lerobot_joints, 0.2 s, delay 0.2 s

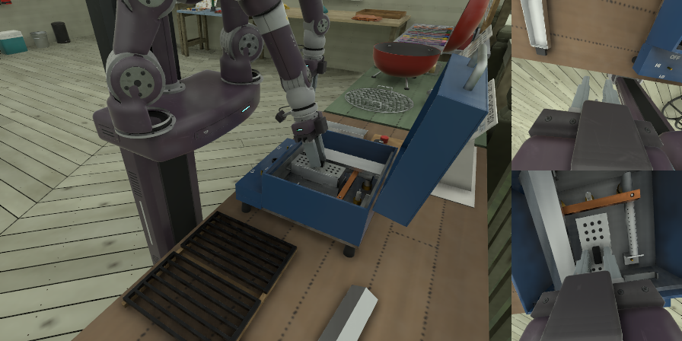R joints -54 19 51 82 -51 23 102, 359 111 150, 37 0 -93, -1 -100 0, 26. L joints 56 -6 43 118 0 25 -56, 201 397 217, 0 0 -100, 0 -100 0, 28. Torso joints 727. Base. Camera 590 -578 594, -44 70 -56, 85 53 0
{"right_j1.pos": -54.1, "right_j2.pos": 18.9, "right_j3.pos": 51.2, "right_j4.pos": 82.3, "right_j5.pos": -51.5, "right_j6.pos": 22.7, "right_j7.pos": 101.8, "right_grip.pos": 28, "left_j1.pos": 56.1, "left_j2.pos": -6.1, "left_j3.pos": 43.4, "left_j4.pos": 118.2, "left_j5.pos": 0.3, "left_j6.pos": 24.7, "left_j7.pos": -56.3, "left_grip.pos": 30, "t1.pos": 726.7, "forward.pos": 0.0, "left.pos": 0.0, "turn_left.pos": 0.0}

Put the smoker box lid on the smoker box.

{"right_j1.pos": -54.0, "right_j2.pos": 18.6, "right_j3.pos": 50.2, "right_j4.pos": 83.2, "right_j5.pos": -50.3, "right_j6.pos": 22.9, "right_j7.pos": 100.5, "right_grip.pos": 28, "left_j1.pos": 56.0, "left_j2.pos": -6.2, "left_j3.pos": 43.4, "left_j4.pos": 118.2, "left_j5.pos": 0.3, "left_j6.pos": 24.7, "left_j7.pos": -56.2, "left_grip.pos": 30, "t1.pos": 726.8, "forward.pos": 0.0, "left.pos": 0.0, "turn_left.pos": 0.0}
